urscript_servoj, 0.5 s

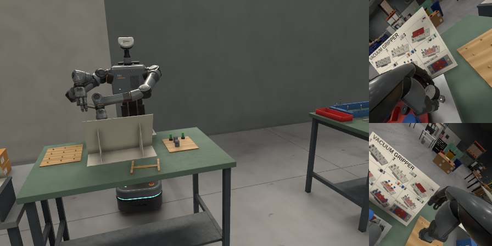R joints 42 50 -19 104 50 -86 27, 651 -254 301, 1 0 -100, 99 17 1, 61, tips 17 8 124, 27 85 125, 6 85 125, -13 40 67. L joints 71 -1 -77 71 32 -94 106, 555 -184 124, 0 0 -100, -94 -35 0, 34, tips 17 -23 123, 26 -73 124, 6 -74 124, -14 -42 56. Torso joints 707. Base. Camera 2417 167 692, -95 12 -29, 13 99 -4
servoj([0.7342, 0.8780, -0.3362, 1.8123, 0.8720, -1.5022, 0.4700]) # right
rq_move(94) # right
set_thumb([0.017, 0.008, 0.124]) # right
set_index([0.027, 0.085, 0.125]) # right
set_middle([0.006, 0.085, 0.125]) # right
set_ring([-0.013, 0.040, 0.067]) # right
servoj([1.2334, -0.0229, -1.3450, 1.2316, 0.5551, -1.6399, 1.8450]) # left
rq_move(164) # left
set_thumb([0.017, -0.023, 0.123]) # left
set_index([0.026, -0.073, 0.124]) # left
set_middle([0.006, -0.074, 0.124]) # left
set_ring([-0.014, -0.042, 0.056]) # left
set_torso([0.707])
set_base([0.000, 0.000, 0.0000])

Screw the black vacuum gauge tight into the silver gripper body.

set_index([0.027, 0.086, 0.125]) # right
set_middle([0.006, 0.086, 0.125]) # right
set_ring([-0.013, 0.040, 0.066]) # right
servoj([1.2227, -0.0262, -1.3537, 1.2251, 0.5453, -1.6261, 1.8505]) # left
rq_move(203) # left
set_thumb([0.018, -0.036, 0.120]) # left
set_index([0.025, -0.066, 0.123]) # left
set_middle([0.006, -0.067, 0.122]) # left
set_ring([-0.013, -0.042, 0.056]) # left
set_base([0.000, 0.000, 0.0002])
